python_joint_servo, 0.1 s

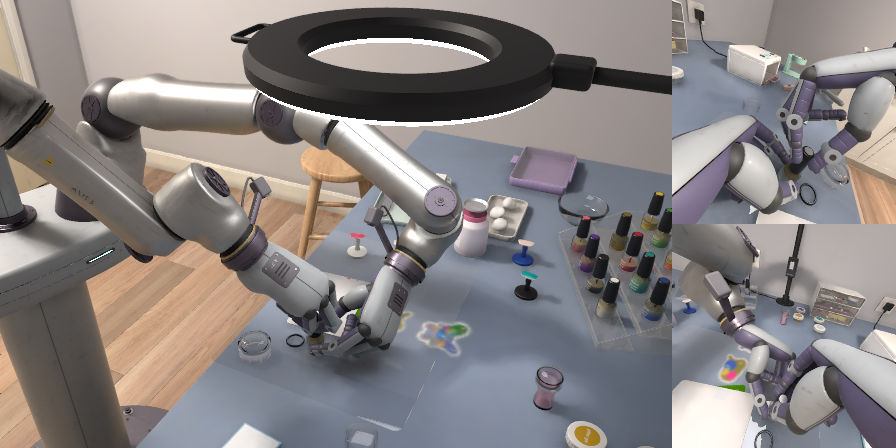R joints -29 59 96 -120 10 138, 564 190 71, -11 35 -93, 98 19 -5, 9, tips 18 35 137, 23 58 137, 5 61 137, -11 28 71. L joints 13 70 40 32 83 -41, 567 197 21, -60 -51 -61, -73 67 16, 1, tips 18 -33 136, 24 -68 137, 5 -31 79, -11 -28 71. Camera 1043 -270 641, -59 61 -53, 72 69 0
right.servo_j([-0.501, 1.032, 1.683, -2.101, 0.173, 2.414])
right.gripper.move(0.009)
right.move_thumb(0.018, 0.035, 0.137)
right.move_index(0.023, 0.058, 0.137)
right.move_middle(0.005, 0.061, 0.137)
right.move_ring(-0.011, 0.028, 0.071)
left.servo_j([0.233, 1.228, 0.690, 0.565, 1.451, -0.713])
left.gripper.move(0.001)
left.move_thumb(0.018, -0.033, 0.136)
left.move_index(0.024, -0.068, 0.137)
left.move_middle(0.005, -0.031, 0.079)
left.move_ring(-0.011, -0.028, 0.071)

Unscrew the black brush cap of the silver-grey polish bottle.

right.servo_j([-0.507, 1.032, 1.691, -2.131, 0.206, 2.496])
right.gripper.move(0.010)
right.move_thumb(0.018, 0.034, 0.137)
right.move_index(0.023, 0.059, 0.137)
right.move_middle(0.005, 0.062, 0.137)
right.move_ring(-0.011, 0.028, 0.070)
left.servo_j([0.236, 1.212, 0.724, 0.571, 1.424, -0.717])
left.gripper.move(0.000)
left.move_thumb(0.021, -0.060, 0.126)
left.move_index(0.022, -0.042, 0.125)
